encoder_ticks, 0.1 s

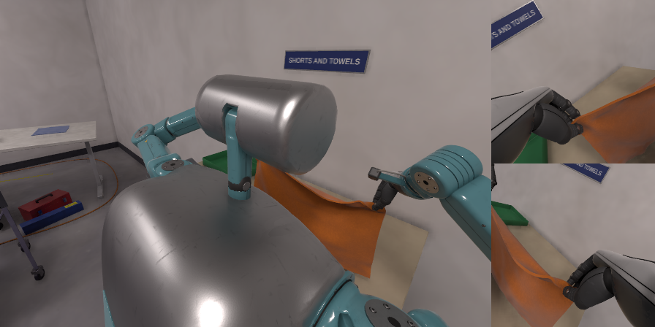R joints 84 42 -41 131 70 -94 59, 448 -112 1110, 6 25 -97, 93 34 14, 0, tips 18 43 122, 19 59 125, 3 56 124. L joints 105 87 -62 133 87 -76 52, 426 305 1119, 13 -20 -97, -99 1 -13, 0, tips 16 -42 123, 25 -54 125, 5 -51 124. Torso joints 255. Base. Camera -110 -242 1438, 60 68 -42, 76 -65 2
3004,2528,1580,3535,2850,978,2714,0,18,43,122,19,59,125,3,56,124,3244,3035,1345,3563,3041,1182,2640,0,16,-42,123,25,-54,125,5,-51,124,255,0,0,2048

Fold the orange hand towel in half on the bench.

2984,2527,1562,3525,2838,983,2704,0,18,63,112,20,40,117,4,49,120,3217,3031,1327,3560,3023,1195,2645,0,18,-67,111,19,-36,116,5,-44,120,255,0,0,2048
